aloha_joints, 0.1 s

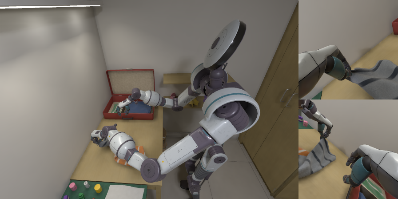R joints 25 26 -7 106 29 -74 2, 707 -279 192, 15 3 -99, 96 22 16, 37, tips 21 29 153, 30 87 154, 6 87 155. L joints 57 19 -60 72 19 -49 43, 873 -2 121, 24 -6 -97, -95 20 -25, 0, tips 21 -48 154, 26 -67 155, 5 -62 155. Torso joints 569. Base. Camera 326 744 1056, 9 -82 -56, -100 -8 -6
[0.999, 0.328, -1.043, 1.262, 0.326, -0.852, 0.746, 0.00, 0.021, -0.048, 0.154, 0.026, -0.067, 0.155, 0.005, -0.062, 0.155, 0.443, 0.453, -0.123, 1.846, 0.512, -1.283, 0.034, 0.31, 0.021, 0.029, 0.153, 0.030, 0.087, 0.154, 0.006, 0.087, 0.155, 0.569, 0.000, 0.000, 0.000]

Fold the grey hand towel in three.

[0.985, 0.350, -1.038, 1.249, 0.338, -0.831, 0.731, 0.00, 0.025, -0.077, 0.142, 0.029, -0.047, 0.146, 0.006, -0.053, 0.150, 0.481, 0.434, -0.143, 1.792, 0.494, -1.269, 0.033, 0.31, 0.022, 0.029, 0.153, 0.030, 0.087, 0.154, 0.006, 0.087, 0.154, 0.569, 0.000, 0.000, 0.000]
